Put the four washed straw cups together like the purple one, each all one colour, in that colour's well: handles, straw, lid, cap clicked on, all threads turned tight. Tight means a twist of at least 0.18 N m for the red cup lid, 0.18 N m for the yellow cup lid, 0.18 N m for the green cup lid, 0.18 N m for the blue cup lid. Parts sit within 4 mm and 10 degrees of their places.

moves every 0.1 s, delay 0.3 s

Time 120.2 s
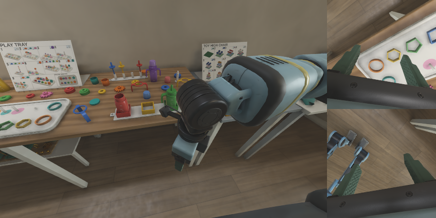C543 R517587290500600500550500586083e592524301 L335572314501600500417500556078e364528244 E493543

B515530494
B516531494
B517533493
B517534493
B518535492
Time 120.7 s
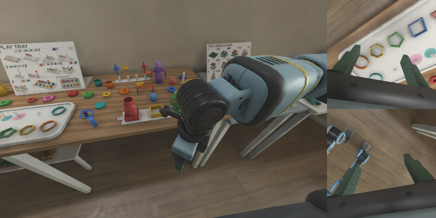C543 R517587290500600500550500586083e592524301 L335572314501600500417501556078e364528244 E493543

B518536492
B519537492
B519538492
B520539492
B520539492
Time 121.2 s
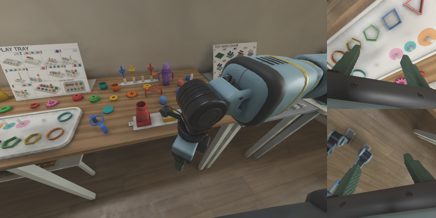C543 R517587290500600500550500586083e592524301 L335572314501600500417501556078e364528244 E493543

B520539492
B520539491
B520539491
B520540491
B520540492
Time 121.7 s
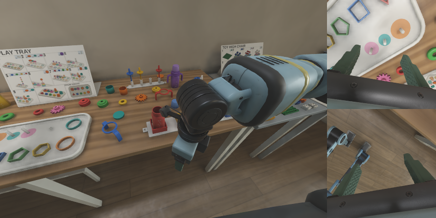C543 R517587290500600500550500586083e592524301 L335572314501600500417501556078e364528244 E493543

B520539492
B520539492
B519538492
B519538492
B519537492
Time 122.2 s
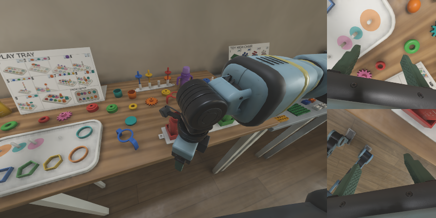C543 R517587290500600500550500586083e592524301 L335572314501600500417501556078e364528244 E493543

B518536492
B518535492
B517533493
B516532493
B515531494
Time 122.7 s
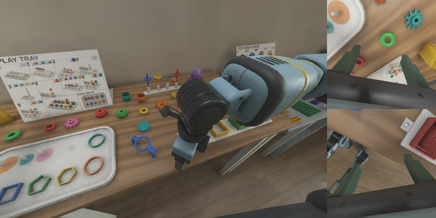C543 R517587290500600500550500586083e592524301 L335572314501600500417501556078e364528244 E493543

B515529494
B514527494
B513526494
B513525495
B511522495
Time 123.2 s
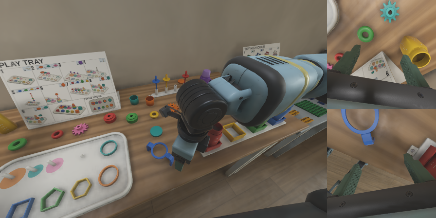C543 R517587290500600500550500586083e593524301 L335573314501600500417501556078e365528244 E493543

B510520496
B509518496
B508516497
B507514497
B506512497
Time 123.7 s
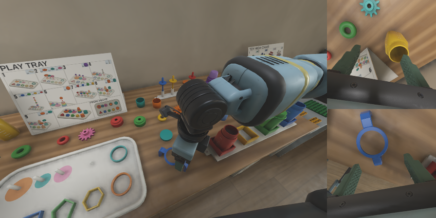C543 R517587290500600500550500586083e592524301 L335572314501600500417501556078e364528244 E493543

B505510498
B504507499
B503505499
hold
hold
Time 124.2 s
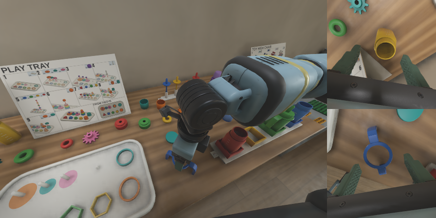C543 R517587290500600500550500586083e592524301 L335572314501600500417501556078e365528244 E493543

hold
hold
hold
R497509498 L499513504500499500500
R496517497 L499525508
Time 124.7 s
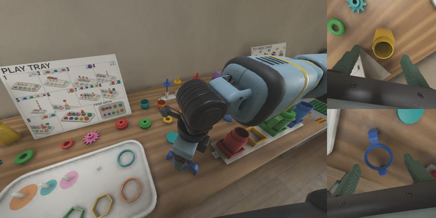C543 R517587290500600500550500586083e592524301 L335572314501600500417501556078e364528244 E493543

R497514498 L499531507500499501500
R499507499 L500531503
R500507500 L500531500
R500510500 L500529499
R500508500 L500523500
